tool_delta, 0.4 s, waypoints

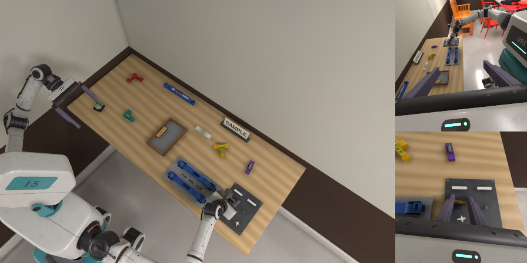R 157 1411 396, 44 80 41, 68 0 -73, 37. L -491 1076 679, 70 51 -50, -57 -2 -82, 128. Base. Camera 1439, -1 88 48, 100 2 0

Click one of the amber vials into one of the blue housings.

R510481467501500499497 L500500500 B500500500
